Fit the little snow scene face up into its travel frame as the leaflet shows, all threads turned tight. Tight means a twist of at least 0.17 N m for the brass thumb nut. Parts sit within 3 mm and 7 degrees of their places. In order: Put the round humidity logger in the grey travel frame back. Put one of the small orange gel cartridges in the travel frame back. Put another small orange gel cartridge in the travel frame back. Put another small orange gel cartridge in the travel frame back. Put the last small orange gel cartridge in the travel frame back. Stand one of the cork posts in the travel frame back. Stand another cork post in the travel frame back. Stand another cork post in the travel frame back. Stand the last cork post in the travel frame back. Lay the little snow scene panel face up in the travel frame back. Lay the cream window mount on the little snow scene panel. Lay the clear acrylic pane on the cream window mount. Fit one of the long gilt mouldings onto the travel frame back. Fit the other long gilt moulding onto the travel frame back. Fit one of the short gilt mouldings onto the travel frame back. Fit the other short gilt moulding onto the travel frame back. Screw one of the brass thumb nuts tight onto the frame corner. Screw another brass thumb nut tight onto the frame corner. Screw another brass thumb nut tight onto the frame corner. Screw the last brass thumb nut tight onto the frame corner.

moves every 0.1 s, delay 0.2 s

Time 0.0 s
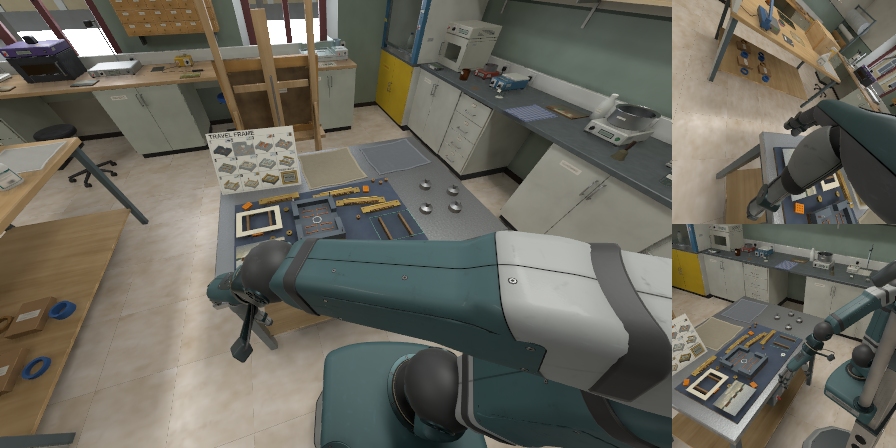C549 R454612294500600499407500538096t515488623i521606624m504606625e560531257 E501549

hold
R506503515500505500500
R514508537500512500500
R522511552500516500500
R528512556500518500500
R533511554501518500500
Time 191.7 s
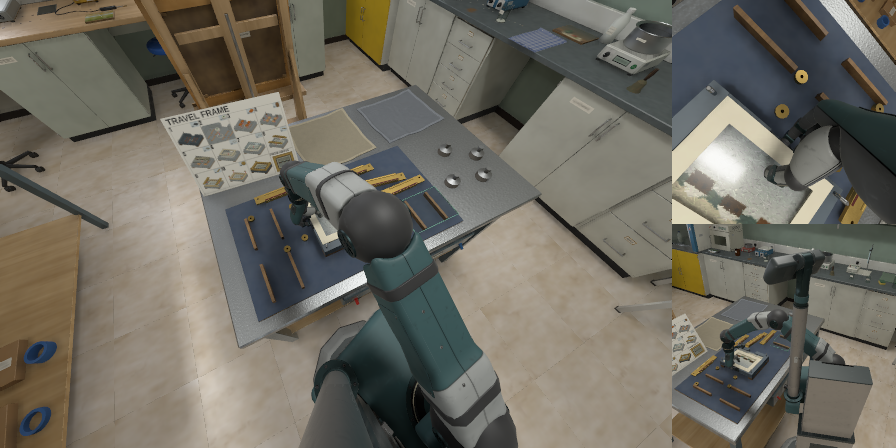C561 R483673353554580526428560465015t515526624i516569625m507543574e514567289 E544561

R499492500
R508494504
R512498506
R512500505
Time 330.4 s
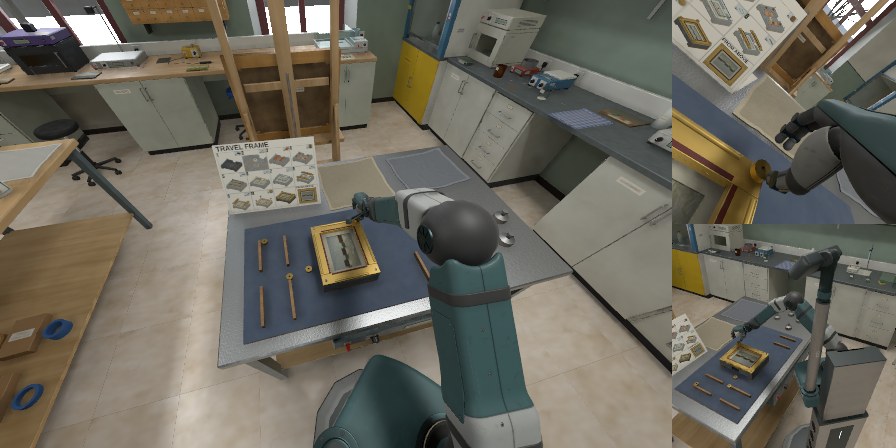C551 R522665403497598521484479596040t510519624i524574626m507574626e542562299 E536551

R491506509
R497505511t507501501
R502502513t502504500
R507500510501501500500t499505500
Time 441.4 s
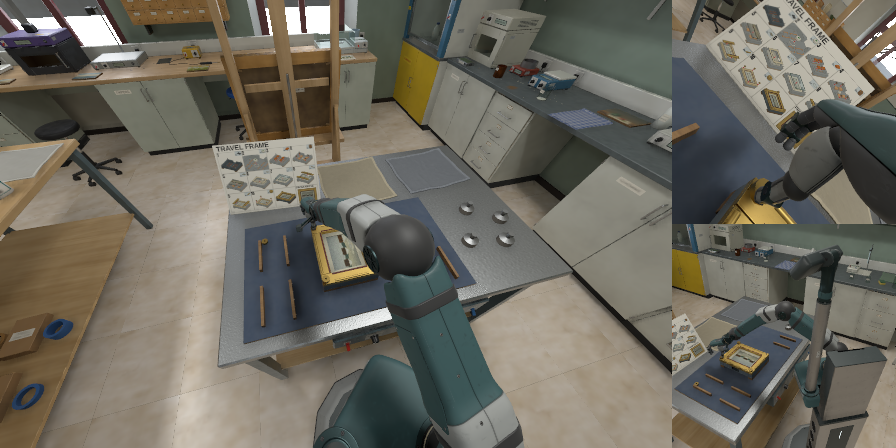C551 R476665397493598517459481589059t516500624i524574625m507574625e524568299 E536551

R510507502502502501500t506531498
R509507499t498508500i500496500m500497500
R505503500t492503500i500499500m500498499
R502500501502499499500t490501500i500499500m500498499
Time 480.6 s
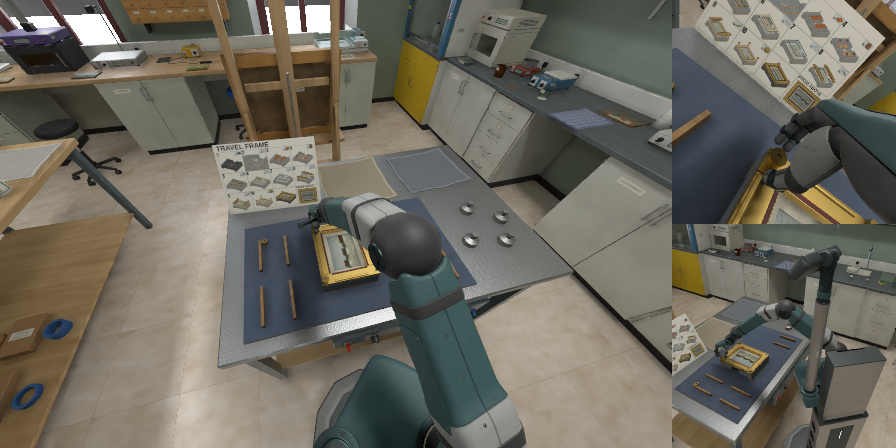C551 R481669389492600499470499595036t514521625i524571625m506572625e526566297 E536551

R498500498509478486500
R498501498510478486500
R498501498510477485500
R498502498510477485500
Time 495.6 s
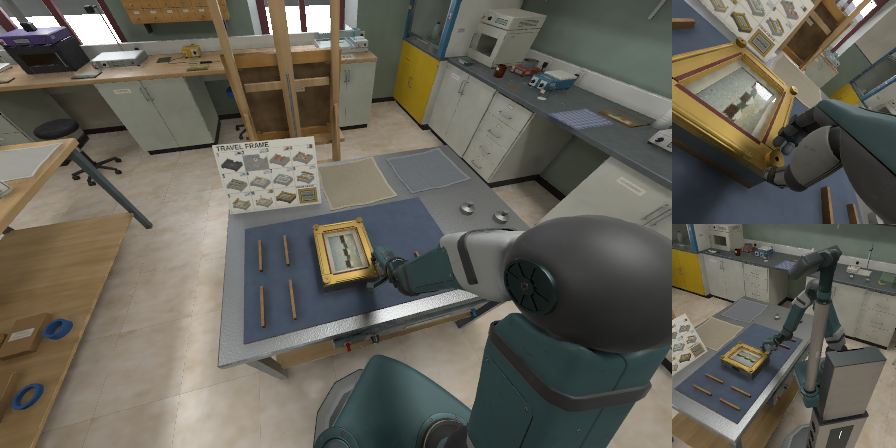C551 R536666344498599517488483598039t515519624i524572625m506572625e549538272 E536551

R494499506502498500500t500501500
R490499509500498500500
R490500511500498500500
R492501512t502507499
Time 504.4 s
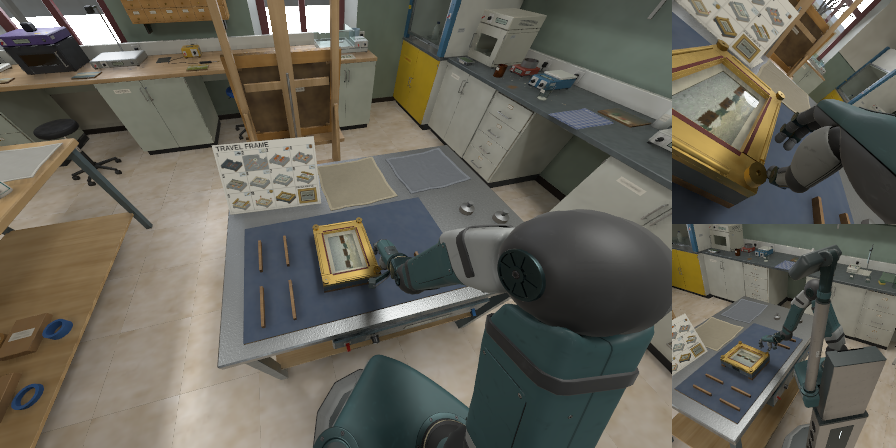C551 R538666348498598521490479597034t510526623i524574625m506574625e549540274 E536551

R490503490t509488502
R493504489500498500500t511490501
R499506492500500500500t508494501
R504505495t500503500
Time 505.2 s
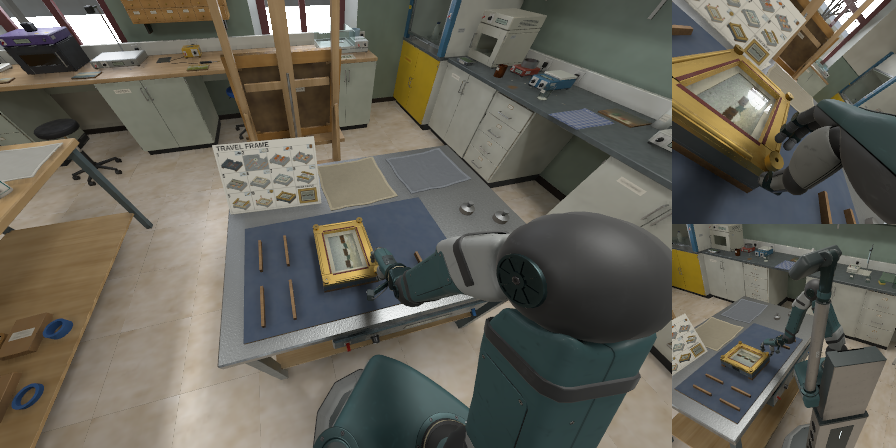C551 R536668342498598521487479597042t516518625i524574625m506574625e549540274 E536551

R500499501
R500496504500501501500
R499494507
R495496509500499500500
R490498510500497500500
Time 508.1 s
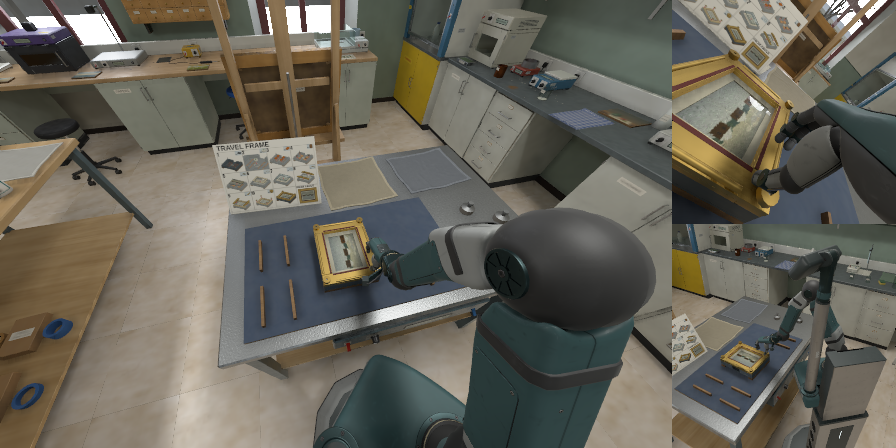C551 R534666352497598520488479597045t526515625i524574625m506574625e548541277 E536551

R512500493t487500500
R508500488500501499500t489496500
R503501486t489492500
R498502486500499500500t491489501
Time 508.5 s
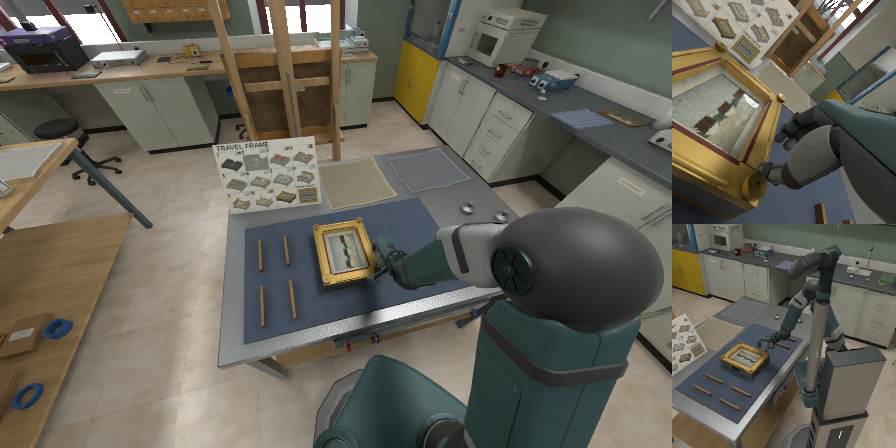C551 R539666351497598521492479597031t519528623i524574625m506574625e550541275 E536551

R493501488499498500500t494486501
R489501491499497500500t499486501
R487502496500496500500t503487501
R487502500500497500500t506490502
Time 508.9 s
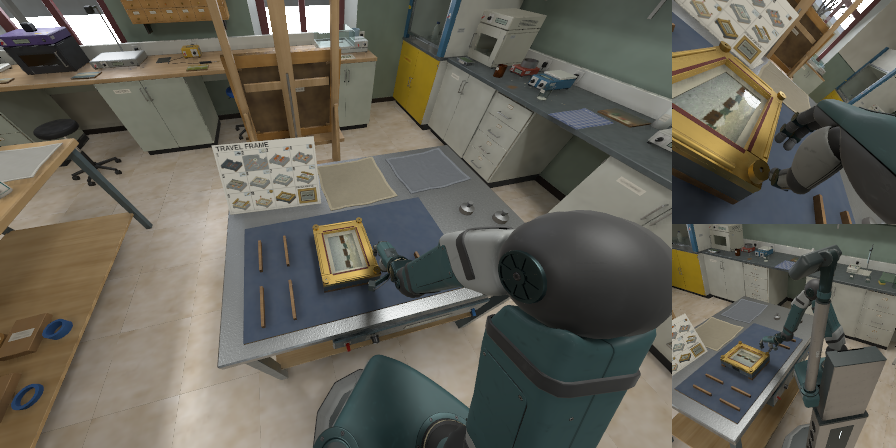C551 R537666347497598521490479597037t507523623i524574625m506574625e549539274 E536551

R488503505500498500500t509494502
R491504509500498500500t512497502
R495505511500500500500t514501502
R500505513t515505501
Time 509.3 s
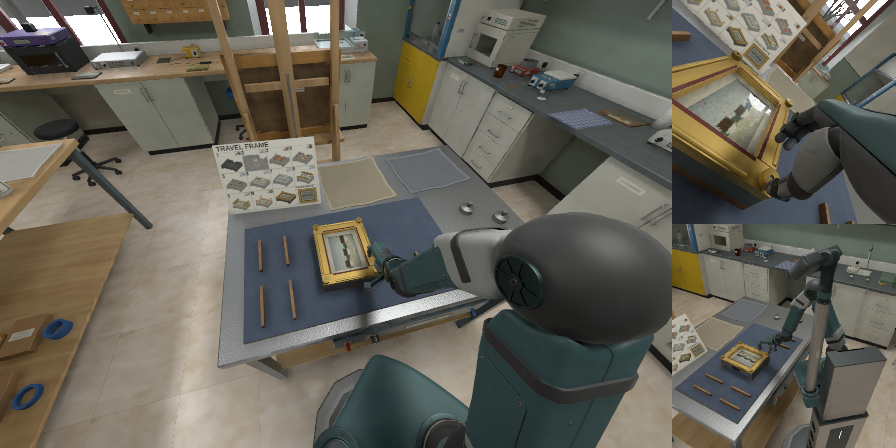C551 R533665348497598520485479597049t505511624i524574625m506574625e547540274 E536551

R504506512501502501500t515510501
R508506510502503501500t514516501
R510506507503504501500t513522500
R511507503503504501500t509526499
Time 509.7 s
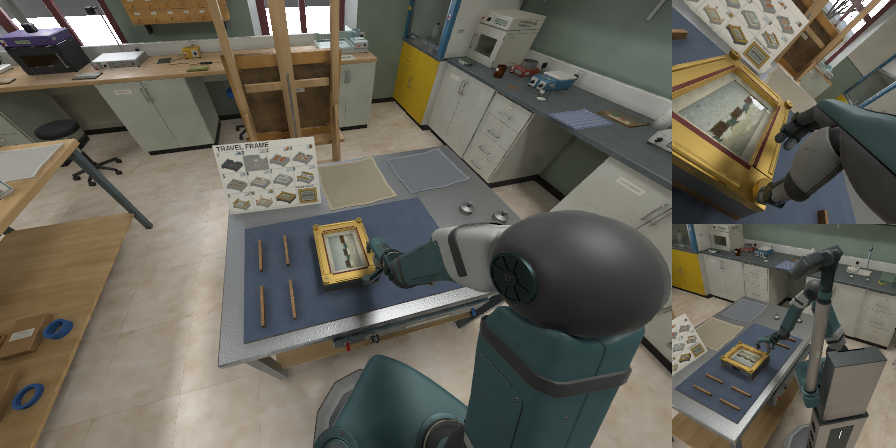C551 R534665352498598518486482597058t513501624i524574625m506574625e548540276 E536551

R510507499t505530499
R508506496503502500500t502531498
R504506494t500530497
R500506493503500500500t496528496
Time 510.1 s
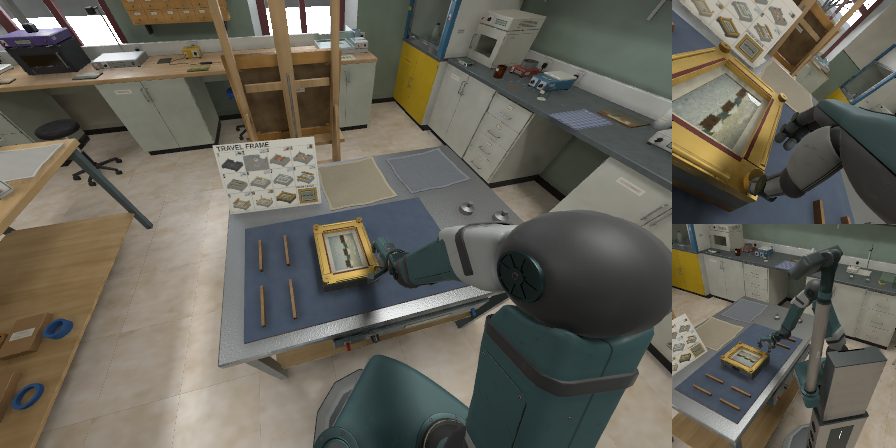C551 R538665350498598518490482598051t525508625i524574625m506574625e550540275 E536551

R495505495503498500500t496525495
R491504498503497500500t495521495
R489503503502497500500t496517496
R488502506502497500500t498509498m500499500
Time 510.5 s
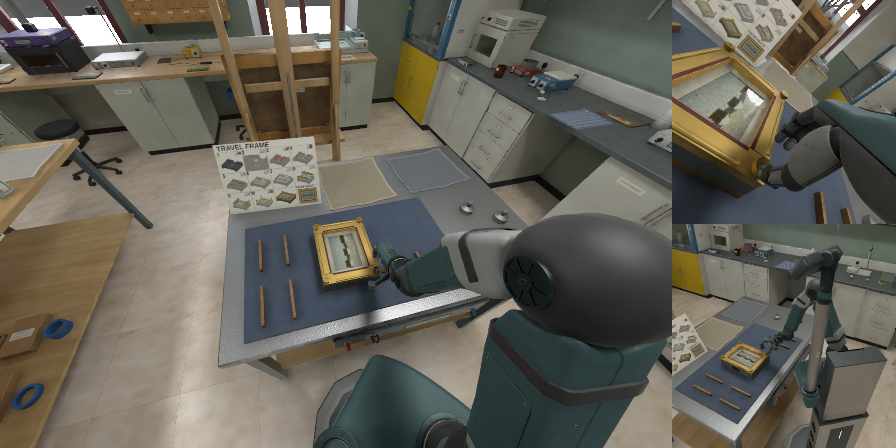C551 R536666346497598519489481597036t518523624i524574625m506574625e549539273 E536551

R491499507t501506500i499498500m500498500
R496496505501498499500t504506500i499497500
R499497500498493493500
R501499496494487486500t505509499
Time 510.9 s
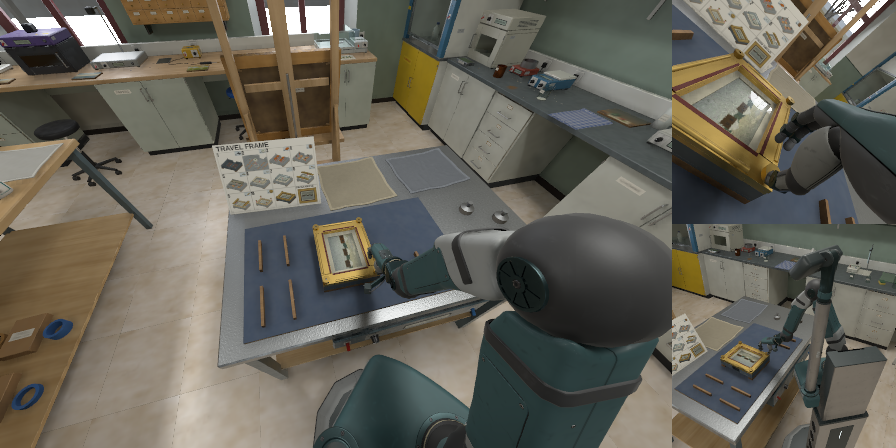C551 R534665346498598519485481597039t510519625i523573625m506573625e548539272 E536551

R503502494492483483500t503503499i501499500m500498500
R504505493492483484500
R503508495495489490500t500496500m500499500
R501512497
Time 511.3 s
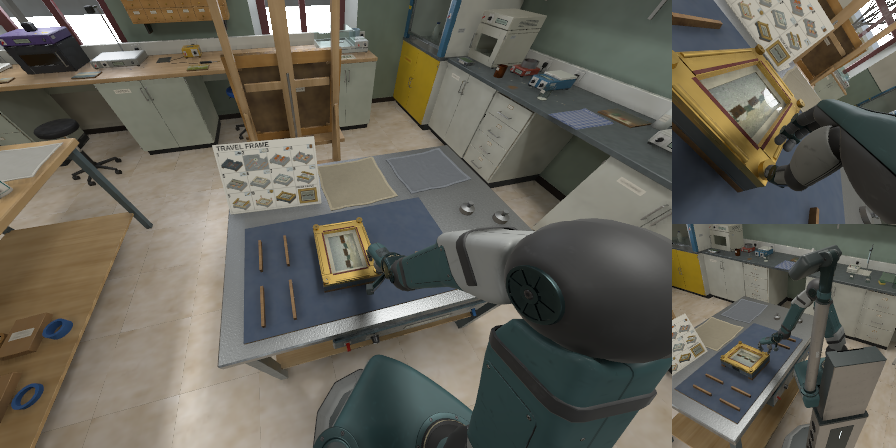C551 R536666343517598511462497592031t515525624i524571625m506571625e548538270 E536551

R500509499499499499500
hold
Ri500501500
hold
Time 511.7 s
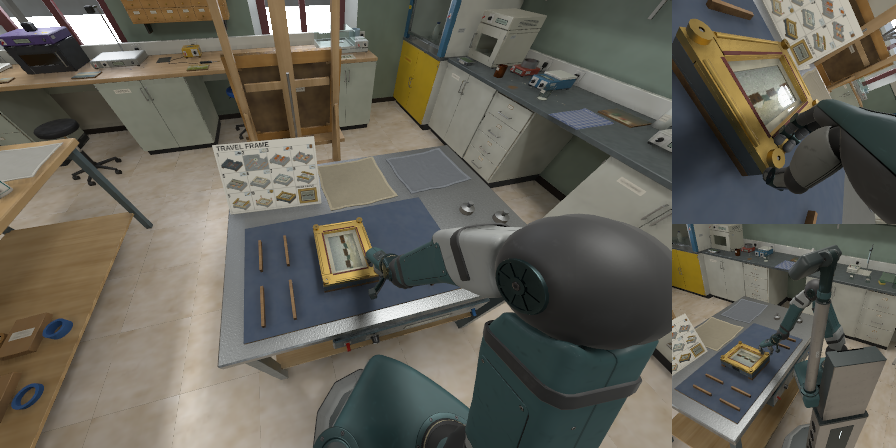C551 R536669343520598509458500591033t515523624i524570625m506571625e548539272 E536551

hold
R501501500
R501502500t500504500i500496500m500495500
hold
R501502499m500495500
Rt500503500i500495500m500495500
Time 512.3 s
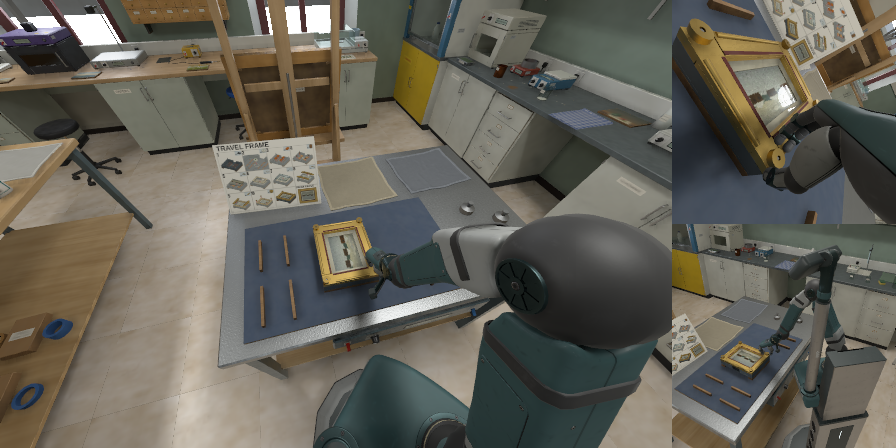C551 R536669343520598510458500591028t515525624i524569625m506567625e548539273 E536551

Rt500498500m500495500
Ri500495500m500495500
Ri500494500m500495500
Ri500494500m500501500
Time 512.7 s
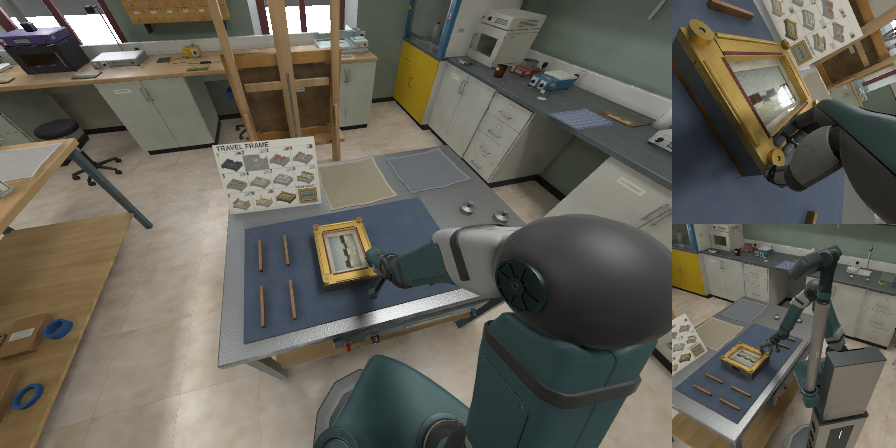C551 R536669343519598510458499591025t515524624i524567626m506562625e548539272 E536551

Ri500493499
Ri500492499m500501499
hold
Ri500499500
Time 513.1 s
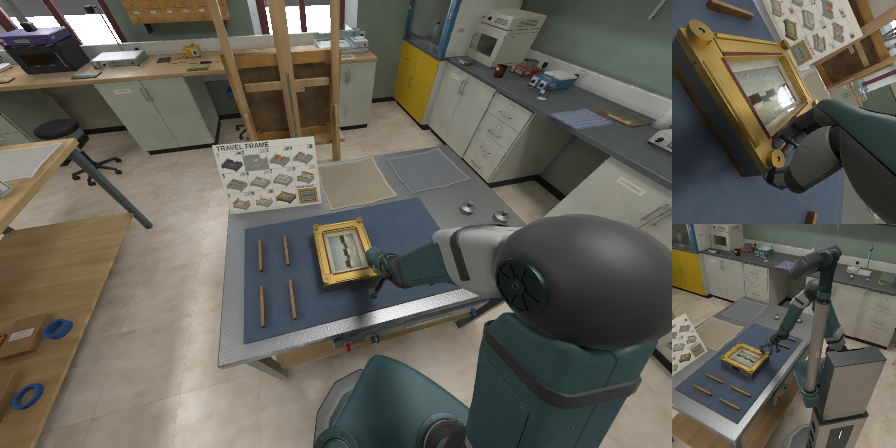C551 R536669343519598510458499591023t515524624i524561626m506562625e548539272 E536551

Rt501510498i499495498m500495498
Rt502520495i498490496m500491496
Rt503526492i497487495m499488495
Rt502524492
R502502499499501501500t502524492i498486495m499487495
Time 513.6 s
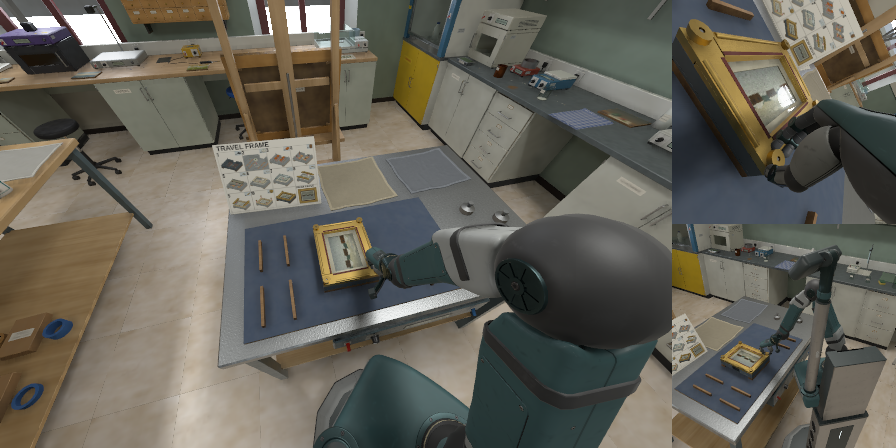C551 R536669343520598510458500591017t515528623i524559625m506561624e548539273 E536551

R502501500498506504500i498486495
R503501501497511507500
R503501500496515510500t503524492
R504501500497517511500
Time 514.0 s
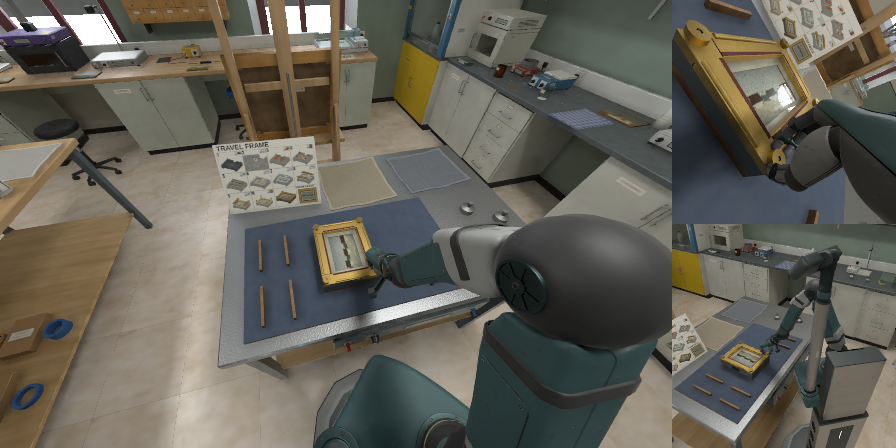C551 R536669343516598507463500593016t514528624i524559625m506560625e548539273 E536551

R504501500497517511500
R504501500498517511500
R504502499499517511500
R503501499499514510500
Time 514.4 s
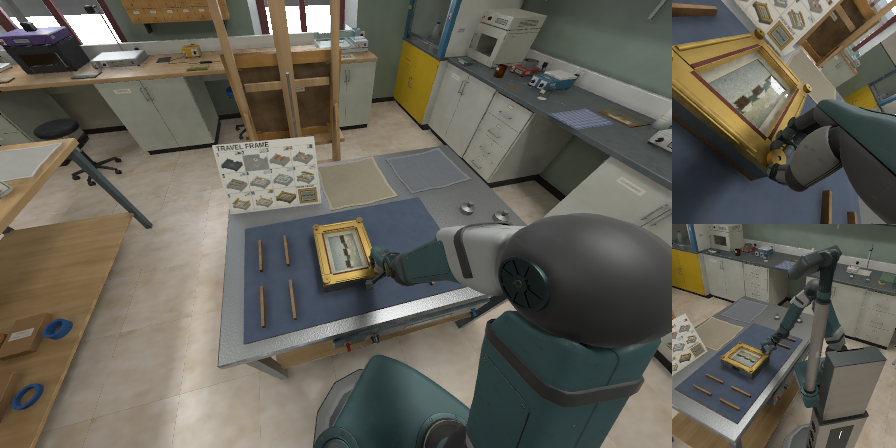C551 R536669343500600500488500599016t514528624i525559625m506560625e549539273 E536551

R502501499499509506500
hold
hold
Rt504518494i497490496m500491496
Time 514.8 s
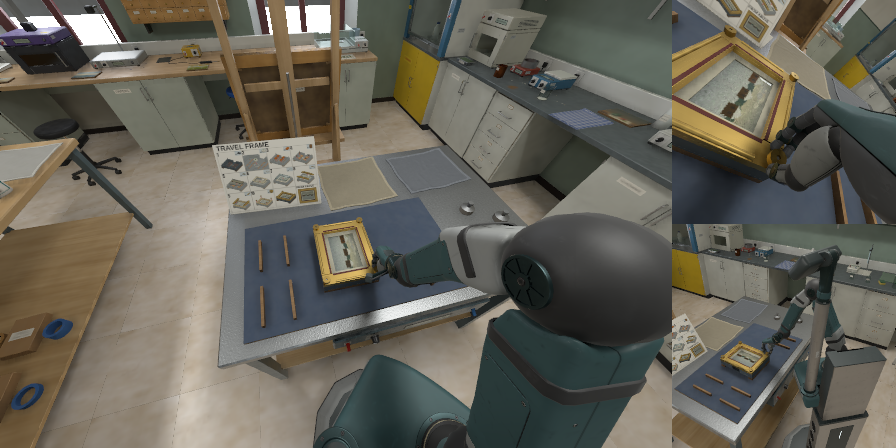C551 R537669343490600500502500600016t514529623i525559625m506560625e549539273 E536551

Rt501506499i499496499m500497499
Rt500499500i500501500m500501500
Rt499497500i500503500m500503500
Rt500495500i500504500m500505500
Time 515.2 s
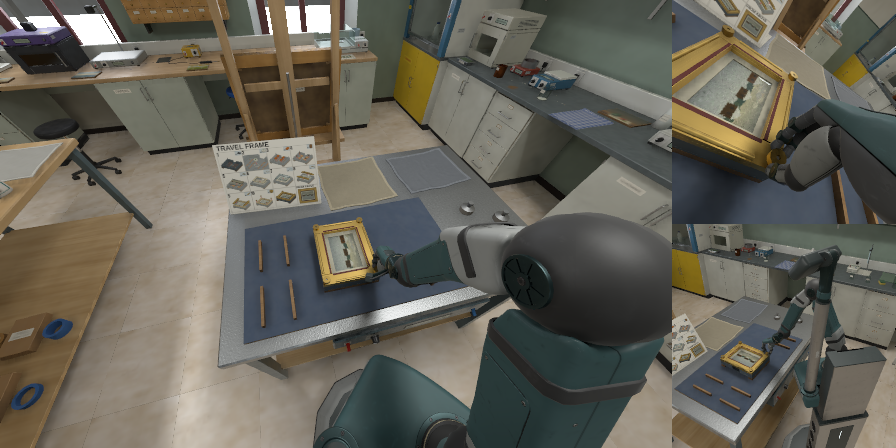C551 R537669343490600500502500600018t514528624i525561626m506561625e549539273 E536551

Rt500492500i500511499m500510500
R500500500t501496500i499511499
Rt501499501i499506500m501505501
hold
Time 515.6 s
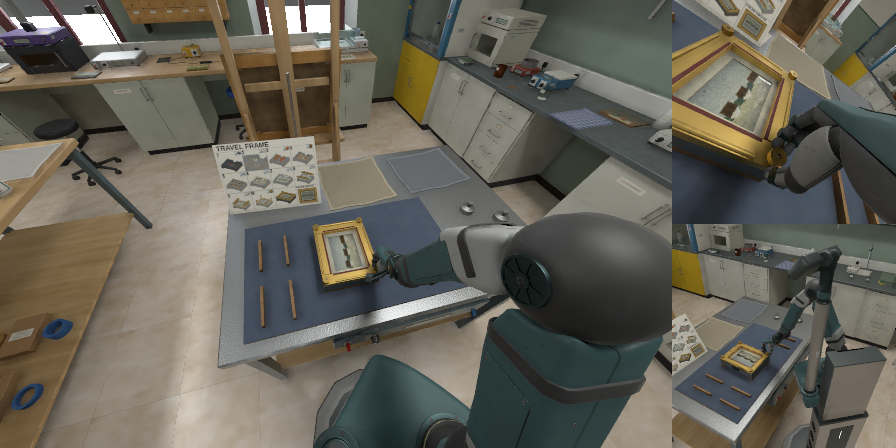C551 R537669342490600500502500600032t514522624i525569625m506569625e549539273 E536551

Ri500499500
Ri500499500
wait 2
R499500500501492494500
R497500500503483489500
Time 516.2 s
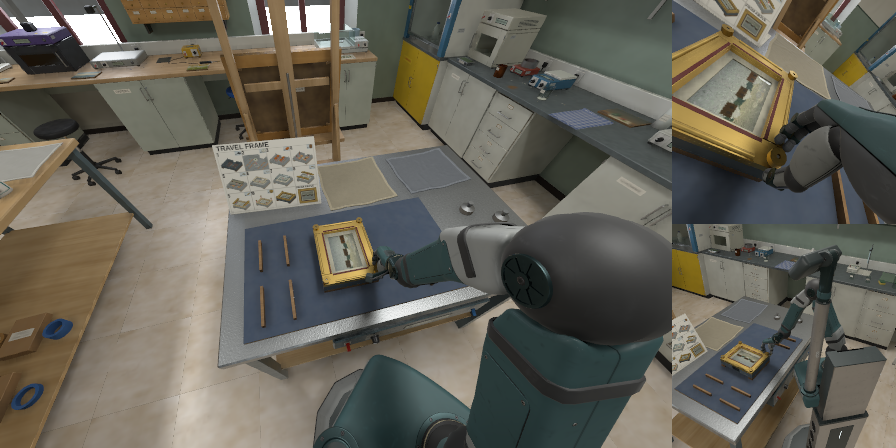C551 R537669343490600500502500600035t515522625i524572625m507571625e549539273 E536551

R496500500503480486500
R496500499503480486500
R497501499503480486500m500501500
R497501499503481487500
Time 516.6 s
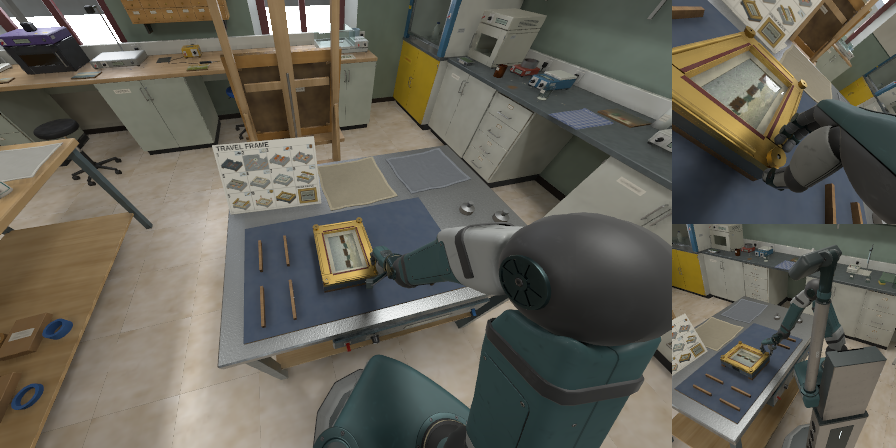C551 R536669343506600503479498598034t515522625i524572625m507571625e548539273 E536551

R498501499502488492500
R499501499500496497500t500506500i500495500m500495500
hold
Rt500506500i500501500m500495500
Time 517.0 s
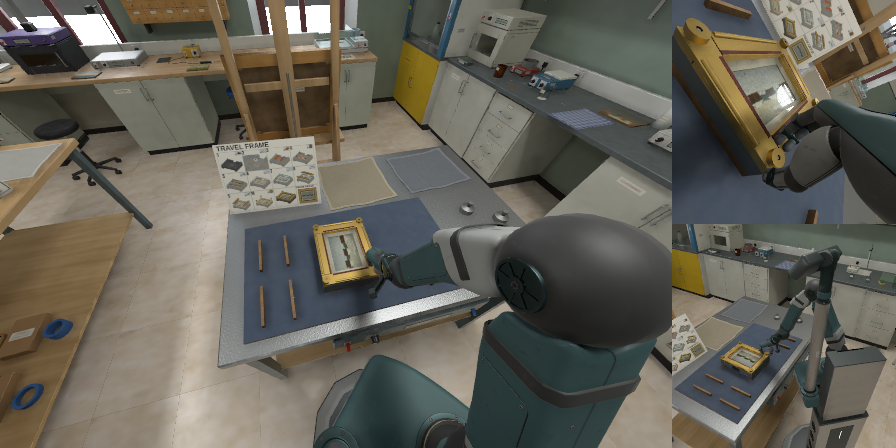C551 R536669343520598510458500591033t515523625i524571625m507571625e548539273 E536551

Rt500501500i500501500m500495500
Rm500495500
Rm500495500
Rm500495500
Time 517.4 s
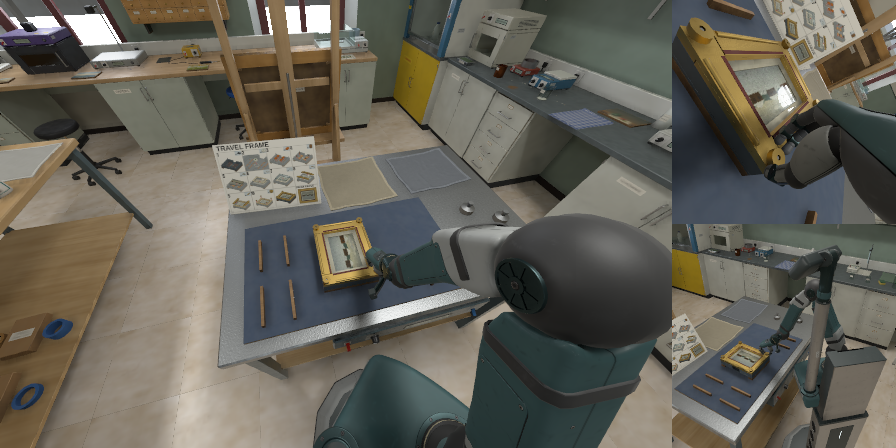C551 R536669343520598509458500591026t515527625i523571626m507564626e548539273 E536551

Rt501506499i500497500m500498499
Rt502517495i500492498m499494496
Rt503526491i499488496m499489494
R500501500500501501500t503528490i499485496m499488495
R500500501498505504500
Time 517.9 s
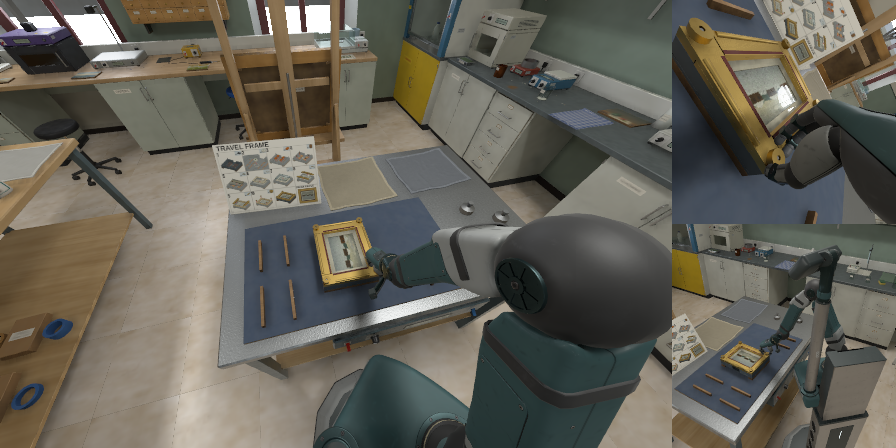C551 R536669343520598509458500591022t515529624i524571625m506561625e548539273 E536551

R501500501497510507500
R502500501496514510500
R502500501496516511500
R502500501497517511500
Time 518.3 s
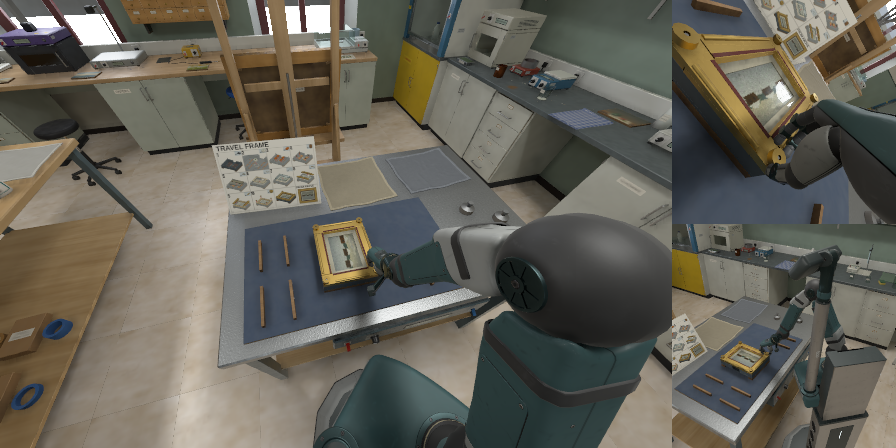C551 R536669343509600503474500596020t513529624i524568625m506560625e548539273 E536551

R502500501498517512500i499495498m500488494
R502500501499516511500
R502500501500513509500
R501500501500508506500
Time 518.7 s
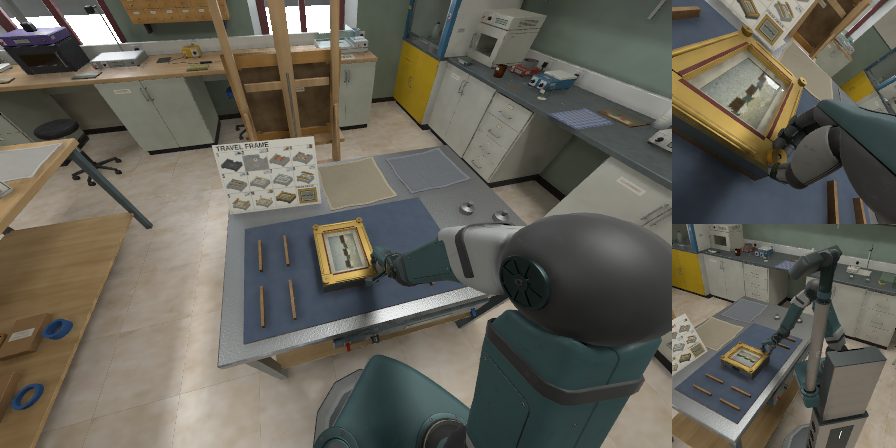C551 R536669342494600500497500600017t513530624i523562624m506561624e549539273 E536551

hold
hold
Rt505519494i499496499m500491497
Rt502507499i500499500m500497499
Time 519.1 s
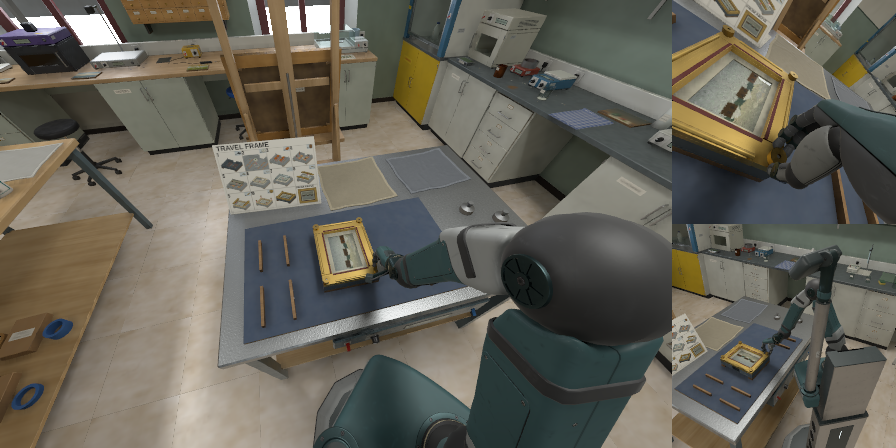C551 R537669343490600500502500600019t513529624i523563624m506562625e549539273 E536551

Rt500499500i500501500m500501500
Rt500497500i500503500m500503500
Rt500496499i500505500m500505500
Rt501493500i500508501m500509501
Rt502494500i500504501m500507500
Rt502497500i500502501m500504500
Rt501500500
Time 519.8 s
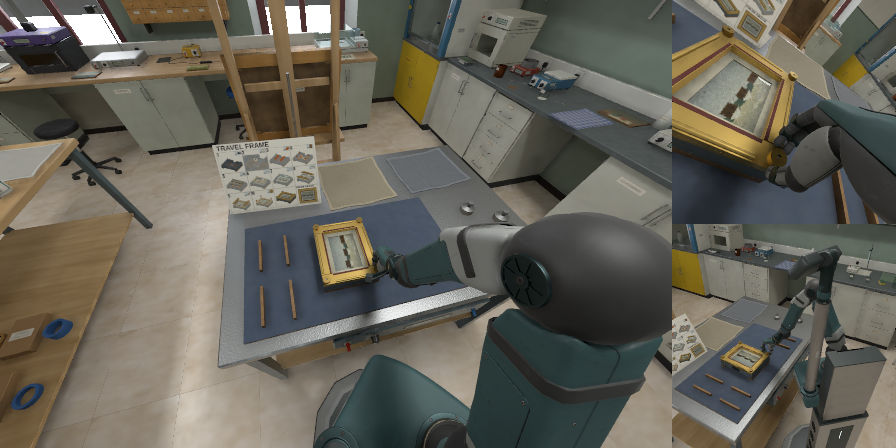C551 R537669343490600501502500600033t514522624i523570625m506571625e549539273 E536551

Ri500501500
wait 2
R499500500502490493500
R497500499503480486500
R497500499504475483500
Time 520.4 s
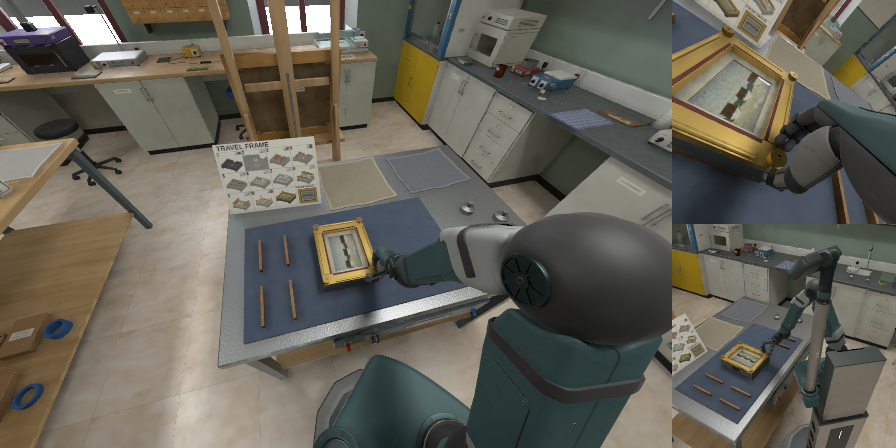C551 R537669343494600501496499600034t515522624i523571625m506571625e549539273 E536551

R497500499505475483500
R497500498505475483500
R497501498504477484500
R498500499503486490500
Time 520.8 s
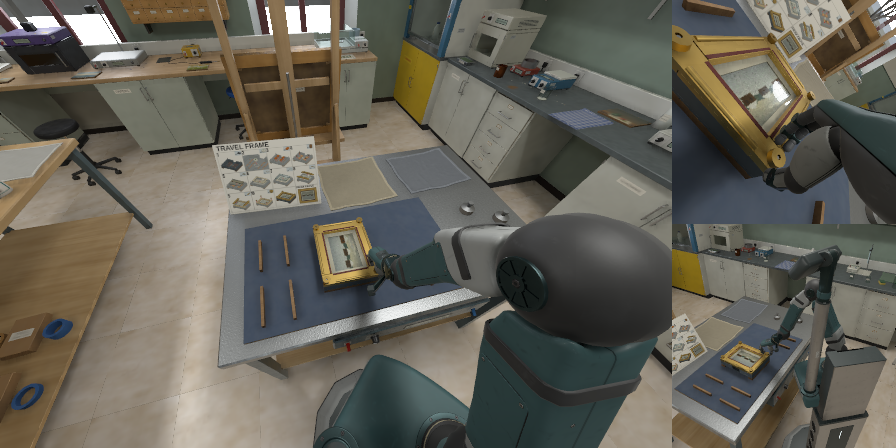C551 R536669343521597512456499590035t515522624i523572625m506571625e548539273 E536551

R499500499501495496500t500505500i501501500m500496500
hold
Rm500496500
Rt500504500i500501500m500496500
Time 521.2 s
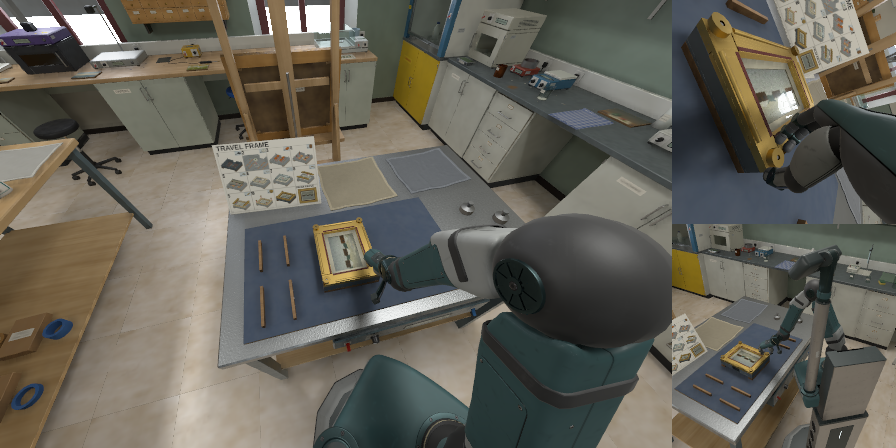C551 R536669343526595515448500586029t515526624i524573625m506568625e547539273 E536551

Rm500496500
Rt500499500m500496500
R499501500500500500500i501501500m500496500
Rm500496501
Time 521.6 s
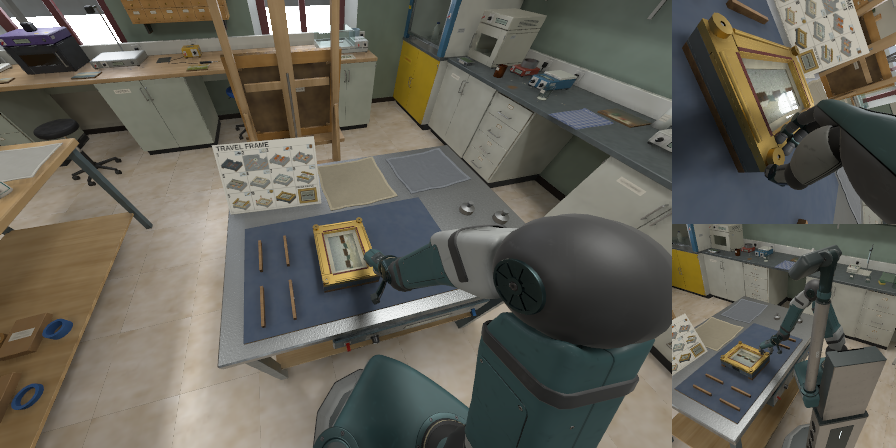C551 R536669342526595515449500586026t515527624i523573625m506564625e547539273 E536551

Rm500496500
Rt501510498i500497500m500497498
Rt502520495i499492499m500493496
Rt503527491i499488498m499489494
R500500500499501501500
R501500501497507505500t503526491i499486497m499488495
